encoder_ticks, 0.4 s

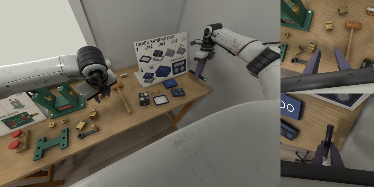R joints 76 63 -74 51 -102 100 -24, 439 -608 87, -20 -4 -98, 18 -98 0, 18. L joints 91 14 -91 103 -109 96 111, 468 26 138, 34 12 -93, 37 -93 1, 44. Torso joints 405. Base. Head -24 52. Camera 139 -31 517, 57 -25 -78, -41 -91 0
2916,2768,1206,2628,887,3184,1778,18,3088,2202,1008,3219,807,3136,3305,44,405,0,0,2048,1774,2635

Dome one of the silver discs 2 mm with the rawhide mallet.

2917,2769,1207,2630,886,3186,1779,0,3068,2054,972,3068,740,3047,3145,44,405,0,0,2048,1775,2635
